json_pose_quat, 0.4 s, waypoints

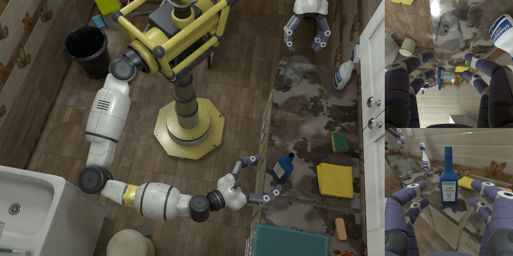R 797 -202 154, 25 94 -21, 97 -26 0, 128, tips 29 -77 234, 29 76 234, -29 77 234, -29 -77 234. L 503 393 268, 39 -42 -82, 73 68 0, 89, tips 29 57 235, 29 -57 235, -29 -58 234, -29 57 234. Camera 915 -662 1526, -34 26 -90, 68 73 -5
{"right": {"position": [0.797, -0.202, 0.154], "rotation": [0.383, -0.616, -0.474, -0.499], "gripper": 0.128, "thumb": [0.029, -0.077, 0.234], "index": [0.029, 0.076, 0.234], "middle": [-0.029, 0.077, 0.234], "ring": [-0.029, -0.077, 0.234]}, "left": {"position": [0.503, 0.393, 0.268], "rotation": [0.276, 0.382, 0.874, -0.121], "gripper": 0.089, "thumb": [0.029, 0.057, 0.235], "index": [0.029, -0.057, 0.235], "middle": [-0.029, -0.058, 0.234], "ring": [-0.029, 0.057, 0.234]}}

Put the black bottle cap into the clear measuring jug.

{"done": true}
